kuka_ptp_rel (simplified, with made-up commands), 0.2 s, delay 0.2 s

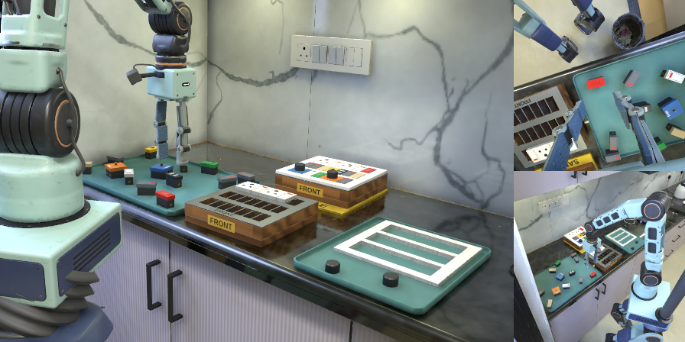R joints -3 6 -19 124 3 50 14, 379 -95 122, 0 0 -100, 54 84 0, 56. Torso joints 333. Base. Camera -719 -489 421, 94 18 -28, 19 -98 3

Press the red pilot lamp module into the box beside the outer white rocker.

PTP_REL {A1 0.15, A2 1.37, A3 0.31, A4 3.31, A5 0.88, A6 -4.59, A7 -0.62}
